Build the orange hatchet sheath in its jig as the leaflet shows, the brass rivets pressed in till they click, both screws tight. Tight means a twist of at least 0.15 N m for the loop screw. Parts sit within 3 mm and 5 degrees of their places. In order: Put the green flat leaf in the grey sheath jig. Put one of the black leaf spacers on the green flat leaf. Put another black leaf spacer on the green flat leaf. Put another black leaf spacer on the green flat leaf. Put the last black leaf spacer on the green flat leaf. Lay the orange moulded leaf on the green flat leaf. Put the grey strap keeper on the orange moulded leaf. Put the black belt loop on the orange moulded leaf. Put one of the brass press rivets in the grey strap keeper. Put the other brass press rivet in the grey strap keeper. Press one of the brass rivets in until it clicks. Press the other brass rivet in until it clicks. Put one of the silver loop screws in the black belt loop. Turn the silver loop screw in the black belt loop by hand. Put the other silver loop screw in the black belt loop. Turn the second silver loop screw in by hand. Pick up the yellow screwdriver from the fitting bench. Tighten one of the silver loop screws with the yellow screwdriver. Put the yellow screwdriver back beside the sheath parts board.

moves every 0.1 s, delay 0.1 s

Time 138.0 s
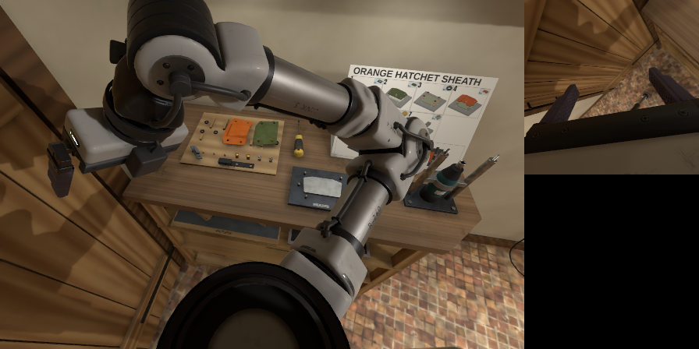C553 R447569298438578504558542570110e555574318

hold
B502503500
B506509500
B512518500
B518527500
B522533500
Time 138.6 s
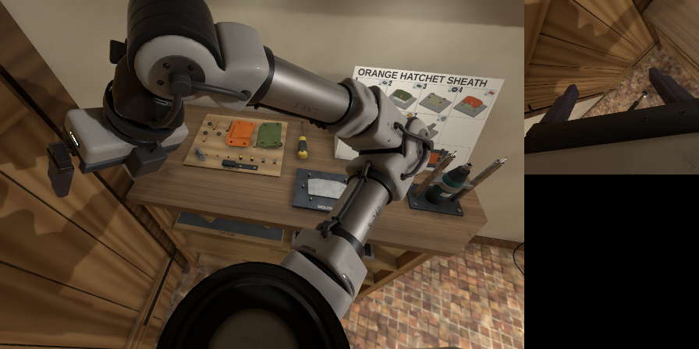C553 R447569298438578504558542570110e555574318

B525537500
B526538500
B525537500
B521533500
B517526500
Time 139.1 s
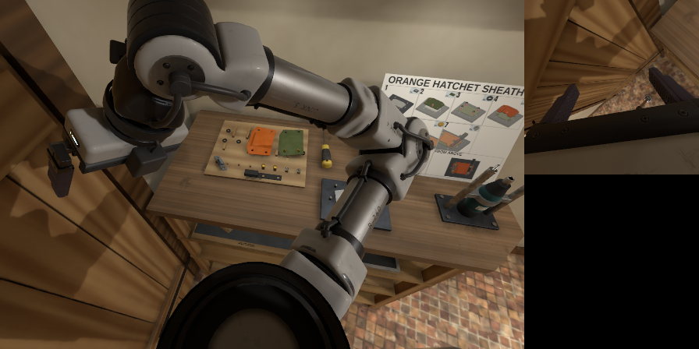C553 R447569298438579504558542570110e556573317

B512517500
B506508500
hold
hold
hold
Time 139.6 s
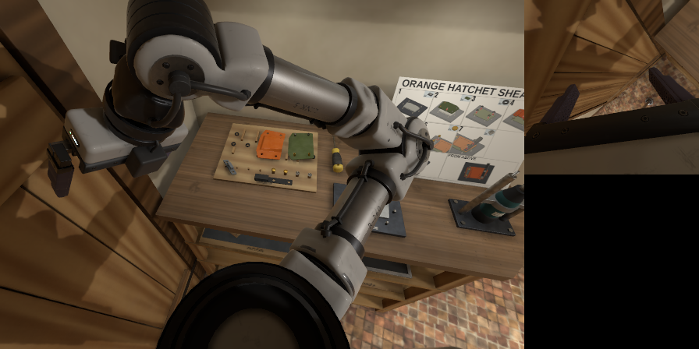C553 R447569298438578504558542570110e555574318

hold
hold
hold
R506501506500500500460
R514504514501501500460
R524509523503501499460
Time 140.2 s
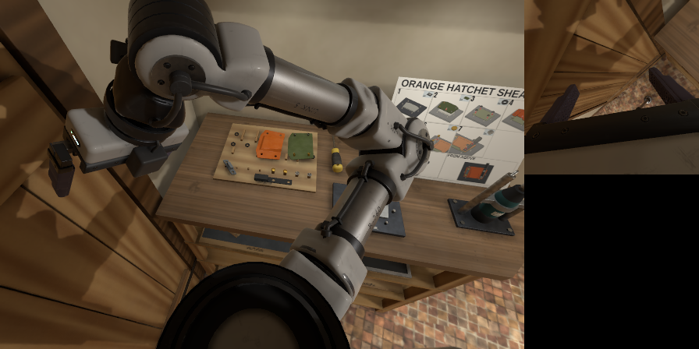C553 R449570300438578504558542570110e557576316

R531514530504502498500
R536519536505503497460
R539523539506504497460
R540525539507503496460e516539473
R540526539507503496470
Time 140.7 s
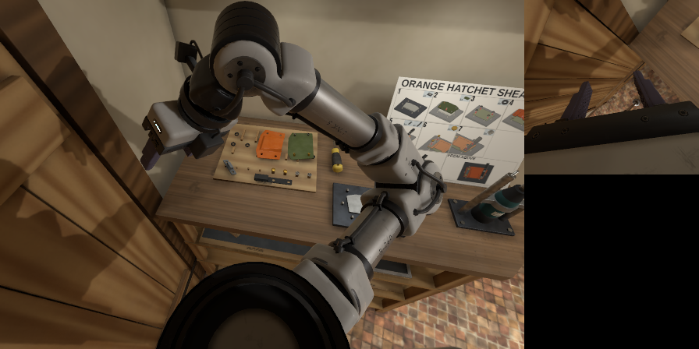C553 R465579317441580513562534571051e568595303

R540527539507504496500
R540528539507504496500
R539529538507504496500e515518465
R539529538507504496500e515514465
R540529538507504495500
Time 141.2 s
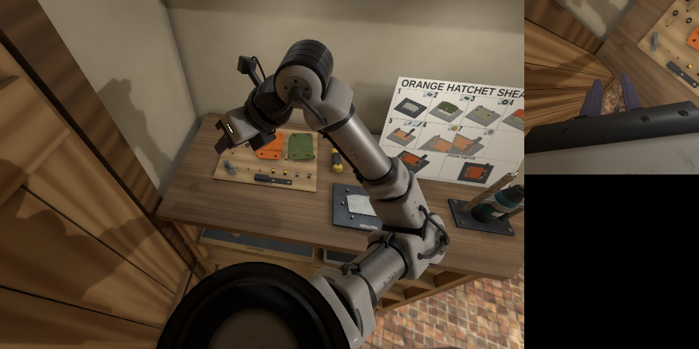C553 R485593336447581526567522570028e574609287

R539530538507504496500
R538531538506504496500
R538532537506504496500
R538532536506504495500
R537533536506504495500
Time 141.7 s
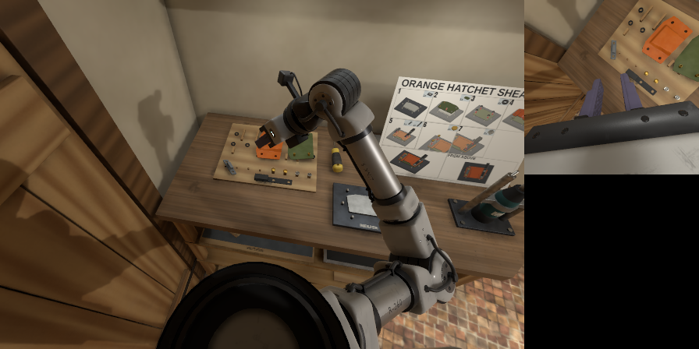C553 R504609356454580537573511568028e574619277

R537533536506503496500
R536534536506503496500
R535536535506503496500
R534536533505503496500
R531536530504503497500
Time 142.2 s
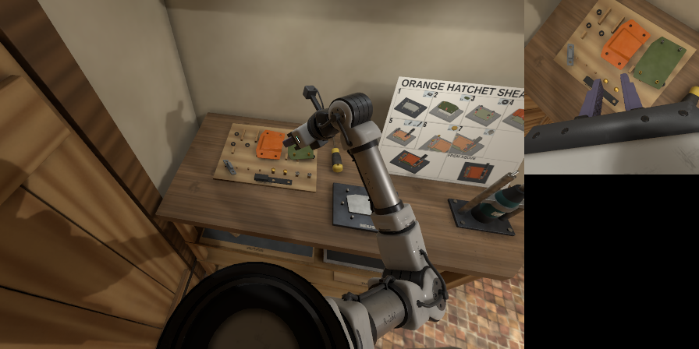C553 R522626374461579547576500565028e571626272

R527533526503502498500
R519526520
R512518513501501499500
R505509506
hold
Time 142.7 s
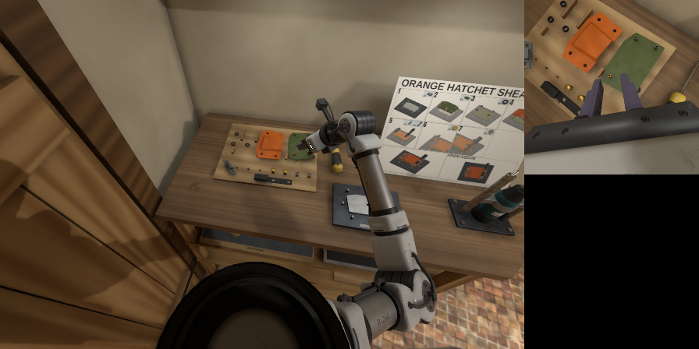C553 R533640384463579550578496563028e569629272

hold
hold
hold
R496505503
R492511505500499500500
R487518508e490510505
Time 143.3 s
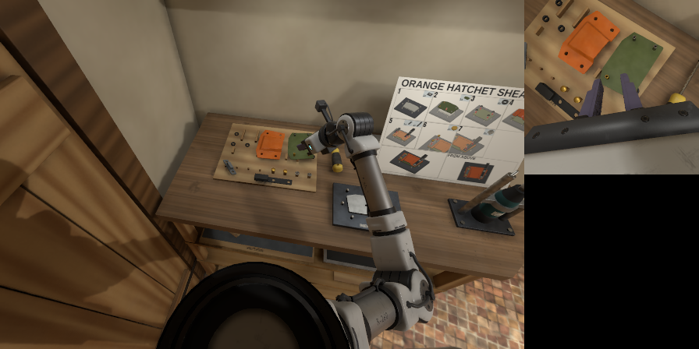C553 R531642385464579550577496563028e568630273

R485521509500499501500
R486522508500499501500
R490521506
R495517503
R498513501
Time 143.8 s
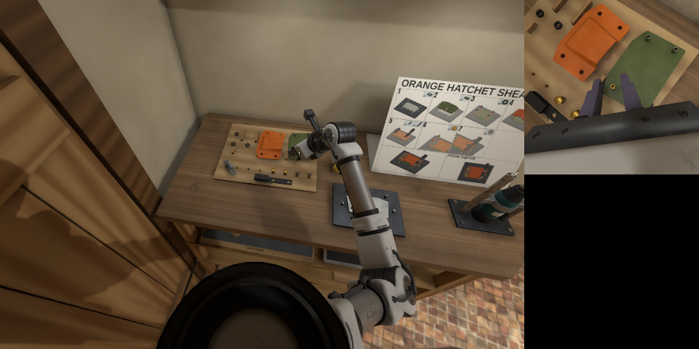C553 R525653388462578549577497564028e564635275

R500507500
hold
hold
R500500500500500500472
hold
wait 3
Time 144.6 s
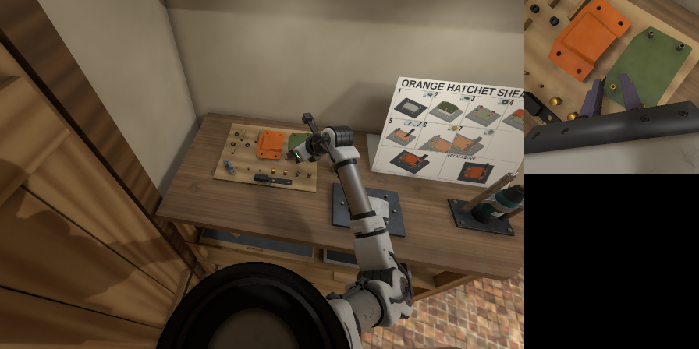C553 R525654389462578549577496564016e563635274

hold
hold
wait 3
R501492499
R503484497500502500500
R512477487501510501500
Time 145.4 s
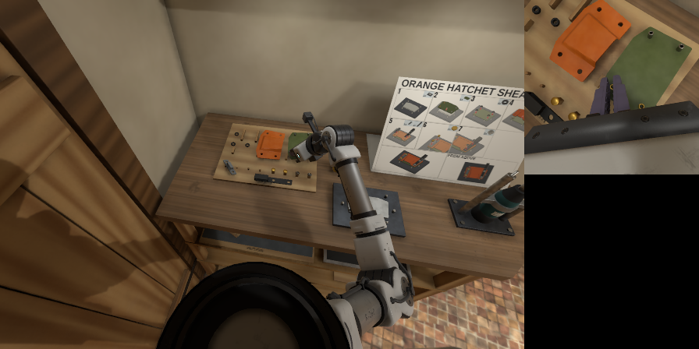C553 R526651388463578550577497563007e564634274

R520476476501520502500
R527479468502530502500
R530485464502537502500
R531491463503541502500e477530466
R531495464503542501500
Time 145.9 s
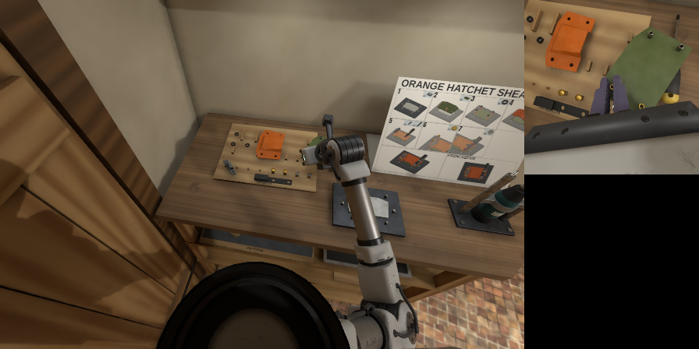C553 R539642373492575565599498514007e560644258

R530498464503542501500
R530500464503541500500e478518482
R526502468503536500500e503498481
R522503473502530499500e539467480
R521505475501526499500e561443483
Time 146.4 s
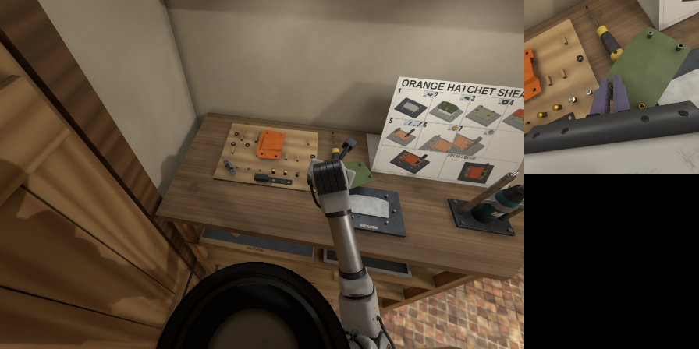C553 R554642356535571560586500450007e558646247

R523508471501527500500e562431487
R526512466502530500500e550433493
R523513470501525500500e533449495
R516512479501515500500e517470495
R509508489500506500500e507486495
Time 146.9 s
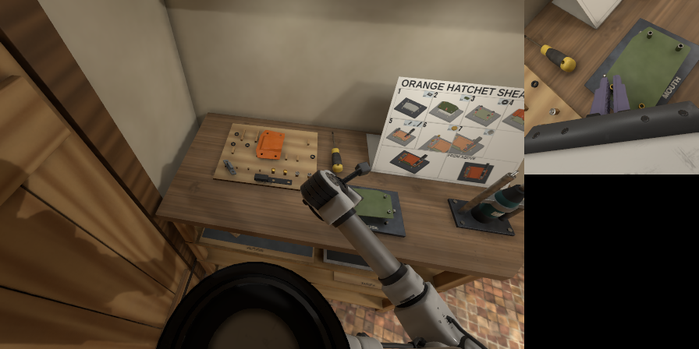C553 R565647342558569542558501419007e580619242

hold
hold
hold
R502502506500501500500e504492508
R505503513e508483516
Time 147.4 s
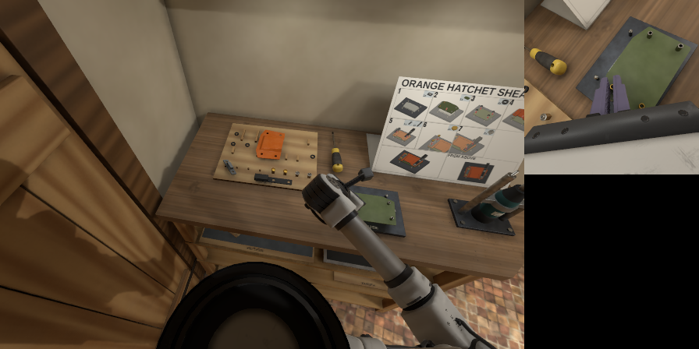C553 R566648342559569541557501418007e581616242

R506505514500501499500e508483517
R505506511500501499500e506487513
R502507506e504490508
R501506502e504489505
R500506500e503491503
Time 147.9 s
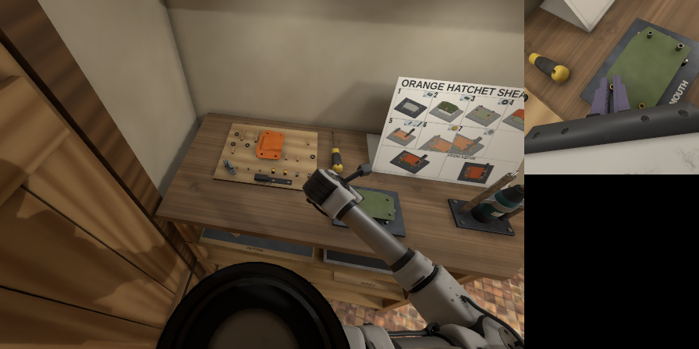C553 R568651347560569540556500417007e584609248

R500506500e503491503
R500504500e502494502
hold
hold
R500501500500500500511
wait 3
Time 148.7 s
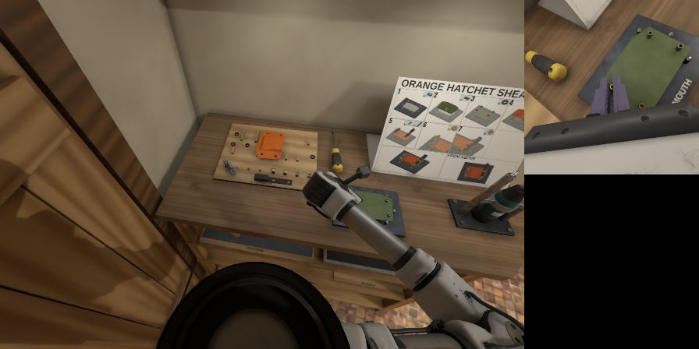C553 R568653347560569541556500417007e585607249

hold
hold
R500496500e502493502
R500489500e506481505
R496482507500498500500e509468514
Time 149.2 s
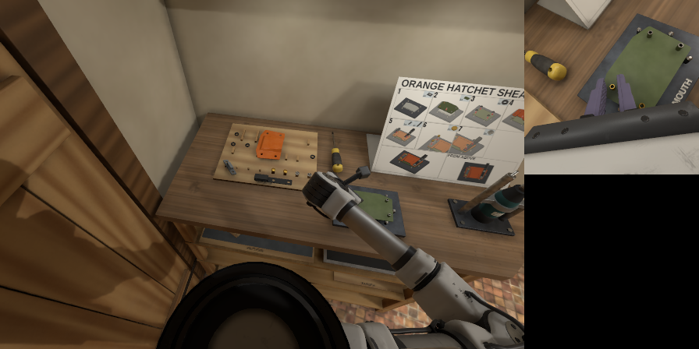C553 R568652347560569541556500417018e586604250

R490479517499495501500e508463523
R484480529499491502500e504471527
R479485537499486502500e500484526
R476492541498483502511e498491526
R475497542498482502500e497494525
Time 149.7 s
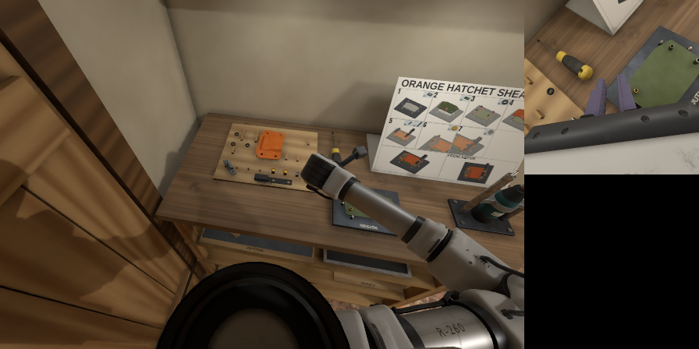C553 R560643359552571548568500427018e587591263

R476502542498482502500e495496526
R476506542498481502500e494498525
R477510540499483502500e493502524
R478513536499486501500e492505524
R483514528499489501500e491506522
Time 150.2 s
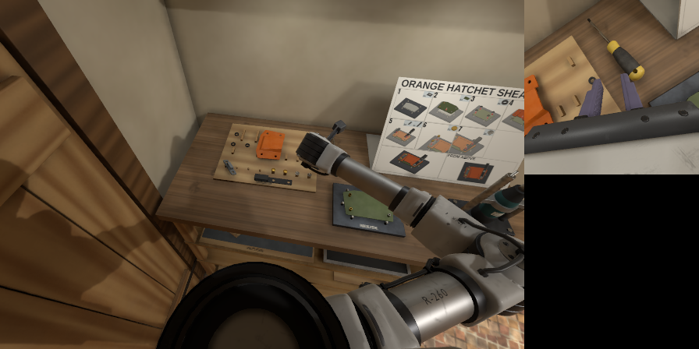C553 R548646380533574559587500451029e584591276

R488513519e494506514
R494509510500497501500
hold
R500501501
hold
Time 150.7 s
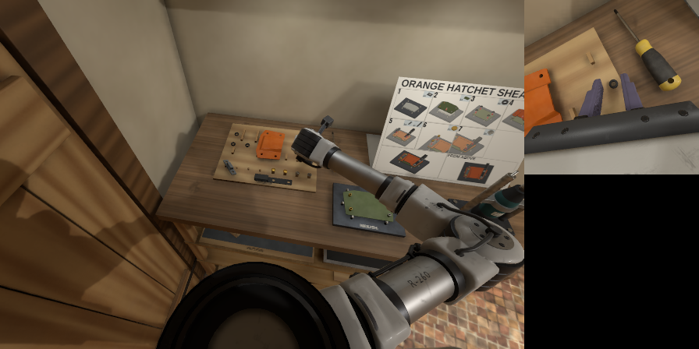C553 R543650387527575560591501458029e582593280

hold
R502505503500501499500
R503510506501501499500
R502514507
R502515506
R501513503500500499500
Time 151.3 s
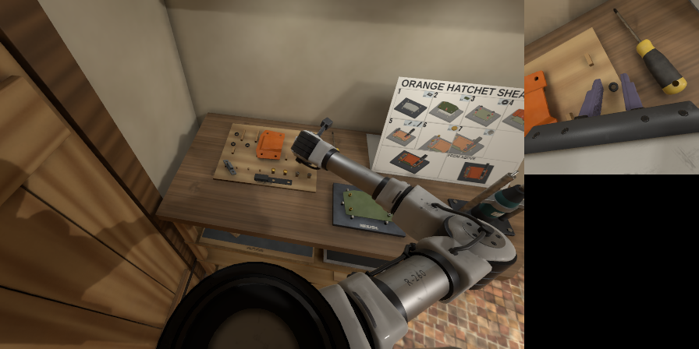C553 R544655390528574561590500457029e580596282

R501510501
R500506500
hold
hold
R500502500500500500471
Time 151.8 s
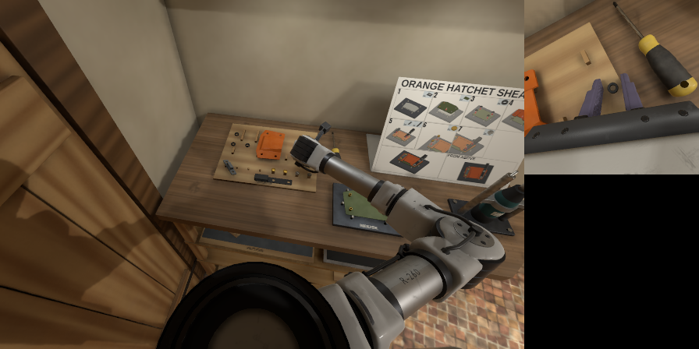C553 R544658390529574561590500457029e580597282

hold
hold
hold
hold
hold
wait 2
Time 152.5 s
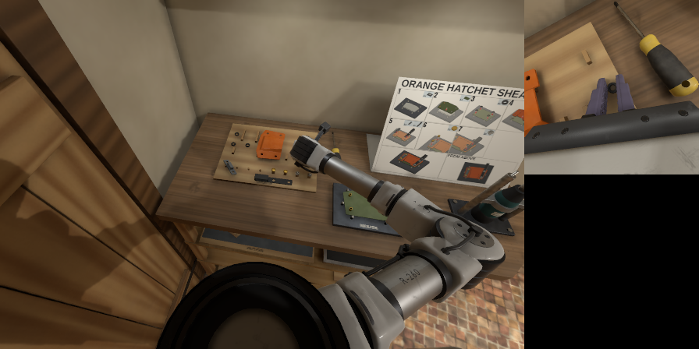C553 R544658390529574561590500457015e580598282

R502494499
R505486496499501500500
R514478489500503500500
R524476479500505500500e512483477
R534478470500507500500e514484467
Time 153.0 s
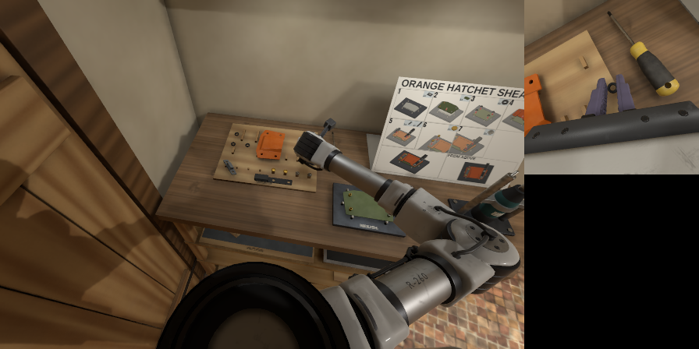C553 R550650386531574560589500454016e583593277

R540482465500510501500e514487460
R544486462500512501500e512490457
R545490461500512500500e509490458
R545494461500512499500
R545497461500512500500
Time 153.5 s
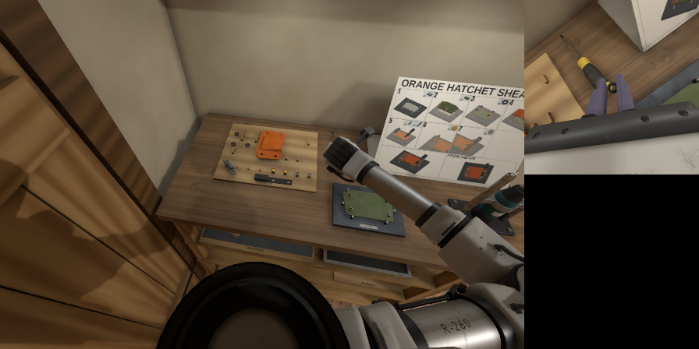C553 R572644367542574553578500438015e589588256

R545500461500512500500
R545503461499512500500
R541507464499510500500
R536509469500508500500
R526510477500505500500
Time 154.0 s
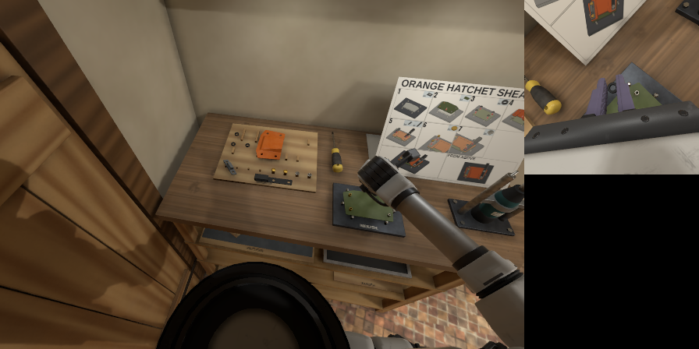C553 R593646349551574544566500424015e589588236

R516509485500503500500
R507506493
hold
hold
hold
R494502497e500498500
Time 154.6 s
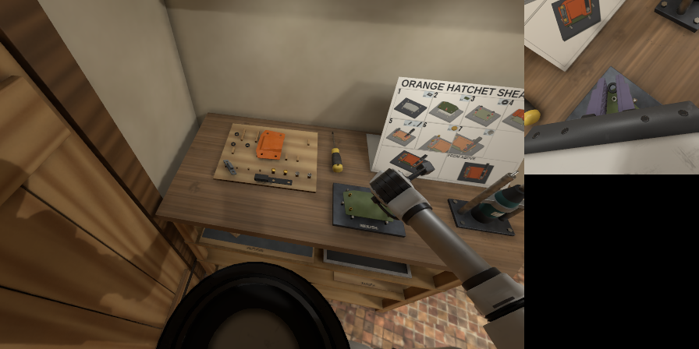C553 R598648345552574543563500423015e588589232

R489505495
R490507495
R495507497
R499507499
R500507500
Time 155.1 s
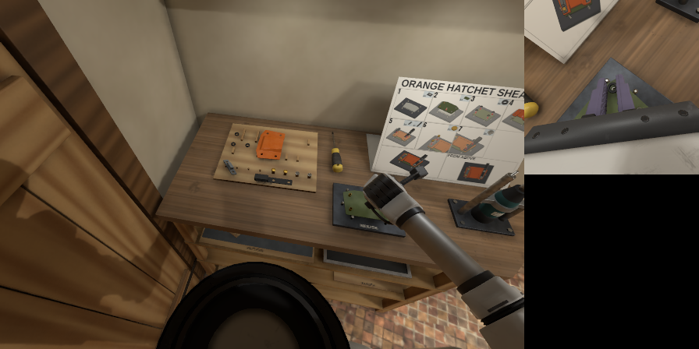C553 R594651343552574543564500423015e588590231

R500507500
R500507500
R500508500
R500506500
R500505500
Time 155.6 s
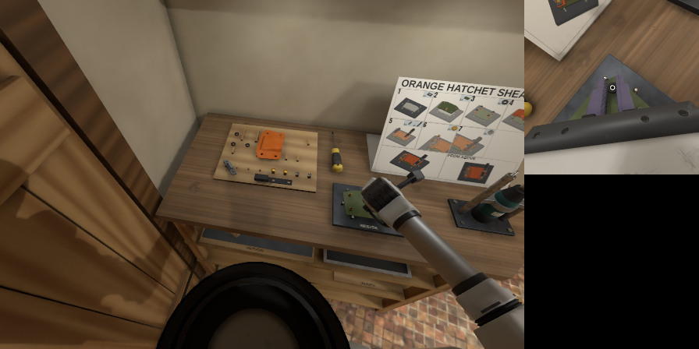C553 R594654343552573543563500423015e587593232

hold
hold
hold
R500502500
R500500500
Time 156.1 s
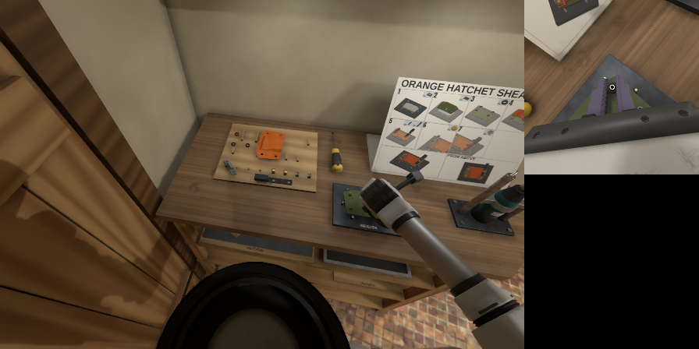C553 R595654343552573543563500423015e587593232

R501498501500500500500
R501496501
hold
R501500501
R501504501
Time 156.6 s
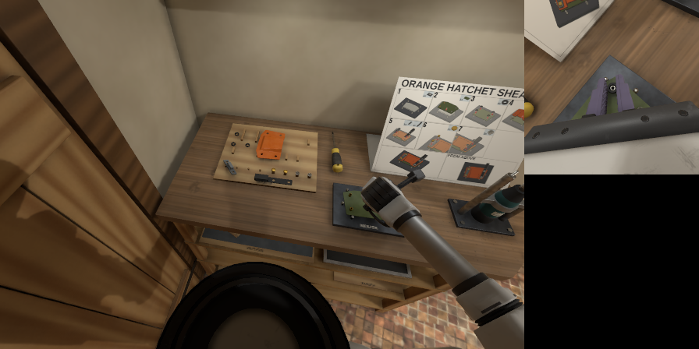C553 R595653343552573543563500423015e587592232

R501506501
R501506501
R501507501
hold
R501507501
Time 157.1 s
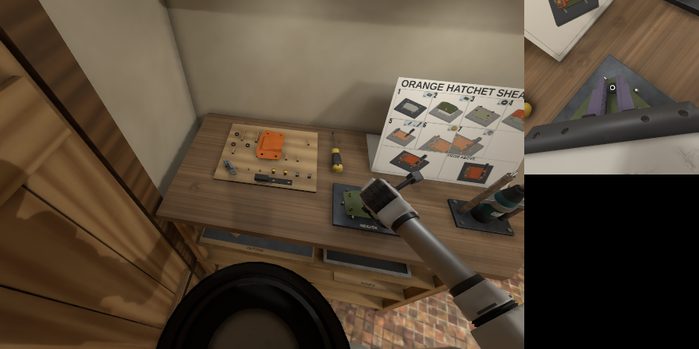C553 R595654343553573544563501423015e587593232

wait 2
R501505501
R501502501
R501500501500500500500
R502498502
hold
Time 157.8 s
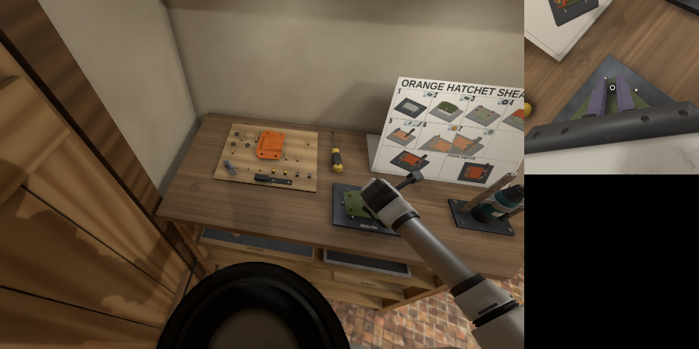C553 R595654343553573544563500423015e587593231

R502500502
R502503501
R502505501
R502507501
R502509502
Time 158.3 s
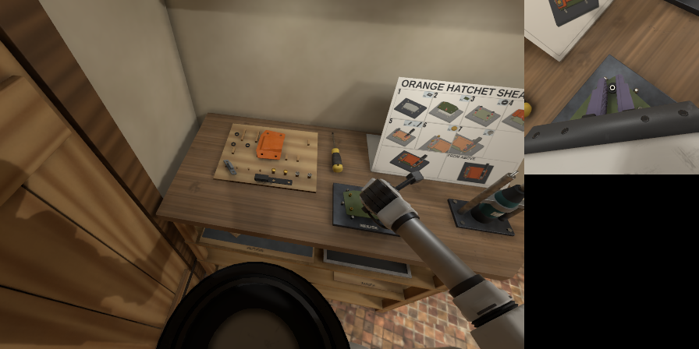C553 R595654343553572544563501423015e587594232

Re500502503
hold
hold
R502506502
R502504502
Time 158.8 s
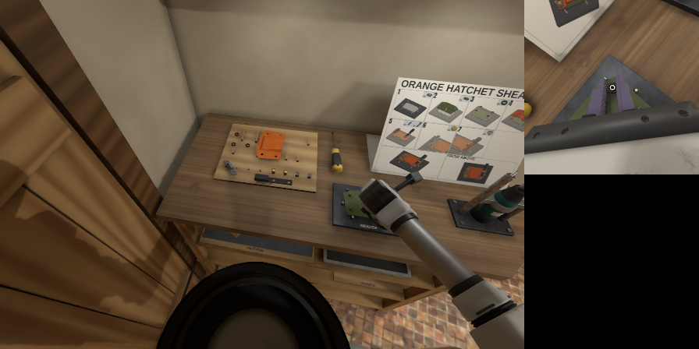C553 R595654343553572544563500423015e587594232

R502501502500500500500
R502499502
R502498502
R502499502
R502501502
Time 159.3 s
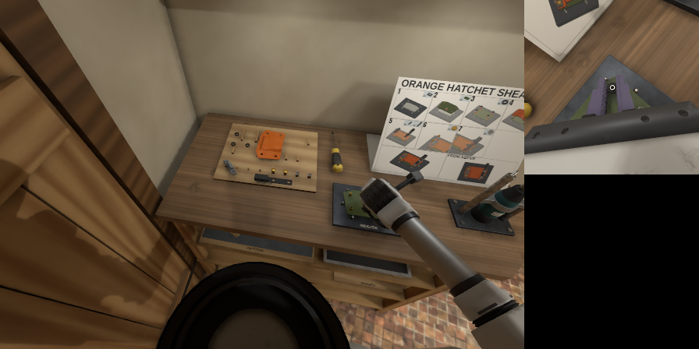C553 R595654343553573544563500423015e587593231

R502504502
R502507502
R502509502
hold
hold
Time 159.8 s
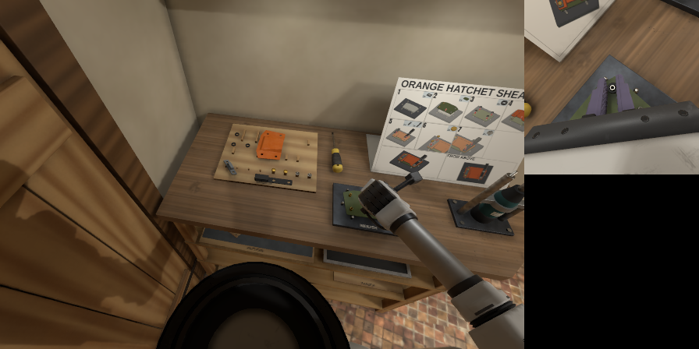C553 R595654344554571545563500423015e587594232

R501505501
R501501500500500501510
R501500500500500501508
hold
hold
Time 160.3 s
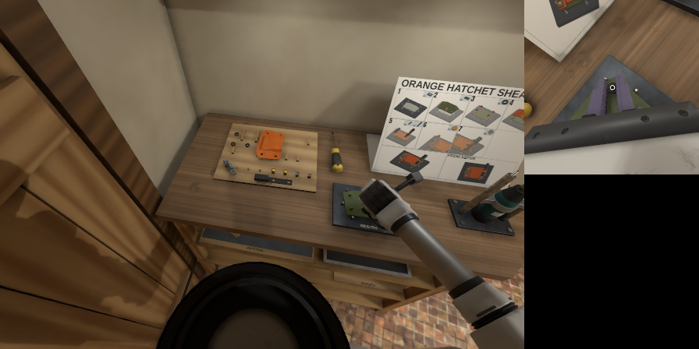C553 R595654343553572545563501423023e587594231

hold
hold
R499499501
R498493501
R494486503500499500500e502490504
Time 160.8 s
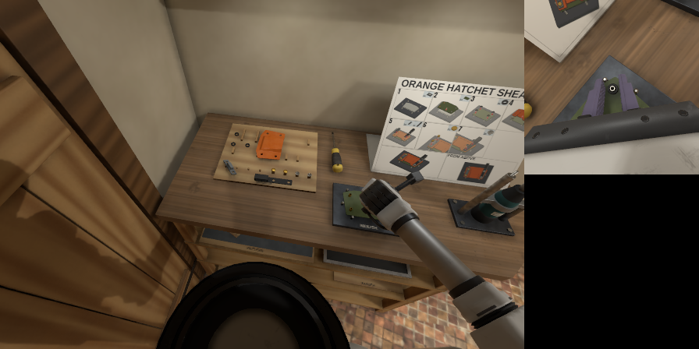C553 R594653343553572545563501423023e587593231

R482482509500497500500e504487510
R468483517500494500500
R455486524499490500500
R449488527499488500506
R446491528500486500500
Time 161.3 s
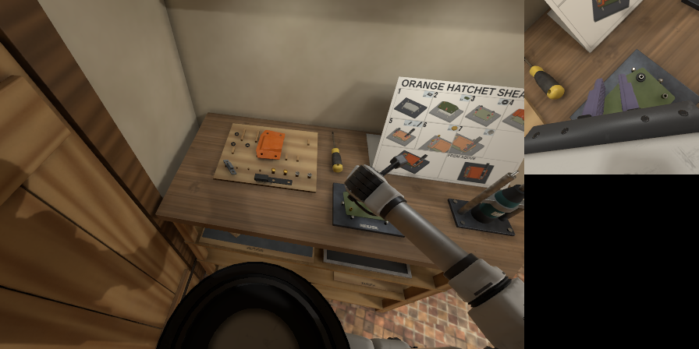C553 R577645352547572550573500431023e589589241

R445494528500484501500e501498533
R445495528500483501500e500496534
R445496528499483500500
R445498528499483500500
R445499528500483501500
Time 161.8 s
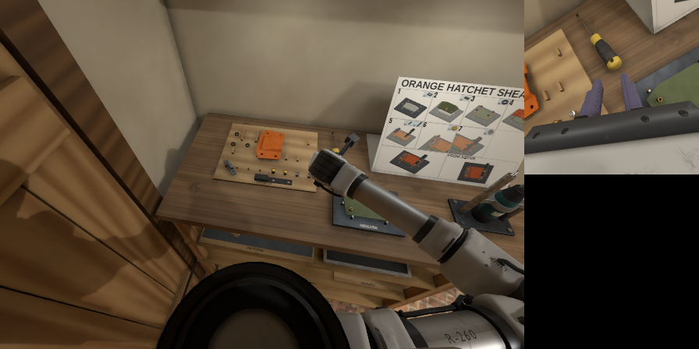C553 R549642366531573561589500455029e588589260

R445499528500483501500
R445500528500483500500e490499541
R445501528500483500500e488499541
R445502527500483501500e485498541
R445502527500483501500e483500540
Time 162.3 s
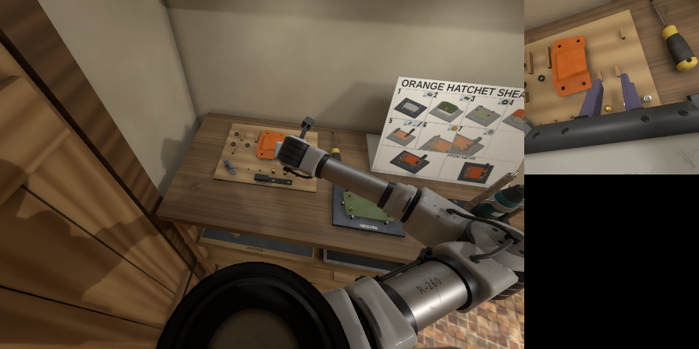C553 R520643380510574567599501484029e582589281

R446502527500484500500
R446504527499484500500
R446505527500484500500
R446506527500485500500
R447507526500487500500e471501537
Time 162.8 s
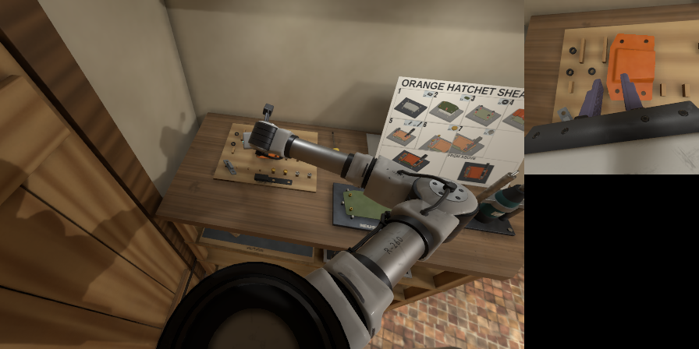C553 R492645394492574567599500512029e570590302

R451509524500489500500
R457509521500491500500
R468508516500494501500
R479506510
R490503505
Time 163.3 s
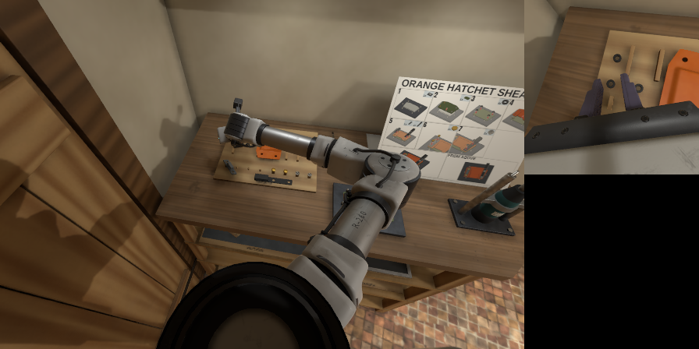C553 R472649403482575564597501525029e557592315

R497501502
hold
hold
R500506502500500499500
R500512504
R499517504
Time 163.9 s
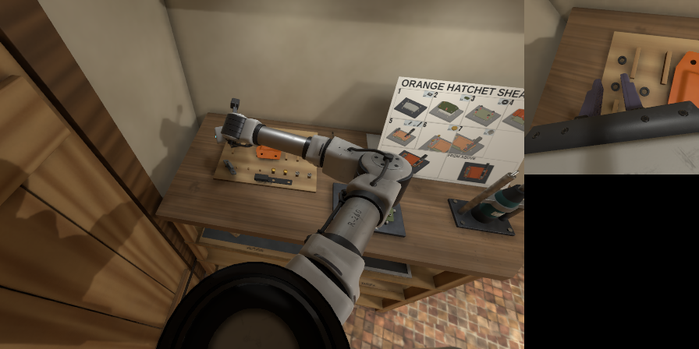C553 R471651404483575564597500525029e555594316

R500518503500500499500
R500516502
R500512501e498505500
R500506500e500500500
R501503500
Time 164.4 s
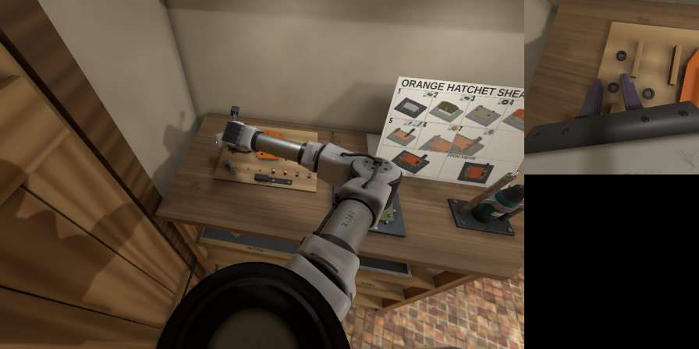C553 R471658405483574565597499525029e554597316

R501503500500500500500
R501503500500500500471
hold
hold
hold
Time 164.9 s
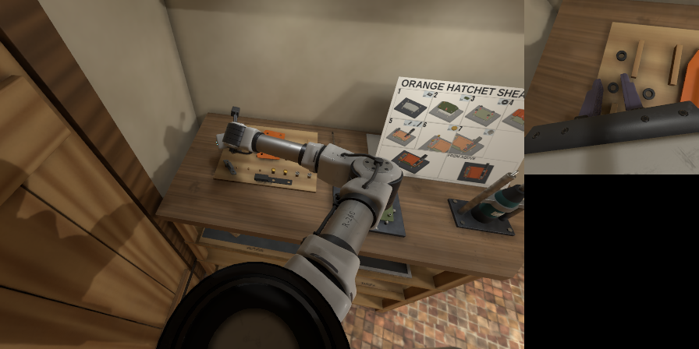C553 R471658405483574565597500526027e554597316

R502503500
hold
hold
hold
R502496500
R505489498
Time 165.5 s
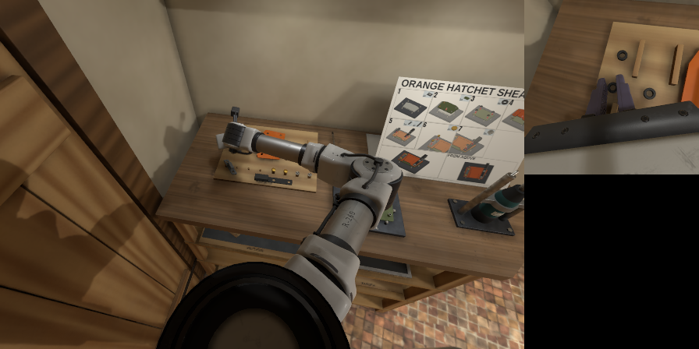C553 R471658405483574565597500525016e554597316

R514482492500501500500
R526481485500502500500
R537482480500504500500
R544485476499505500500e532487469
R546488474499506500500e532488465
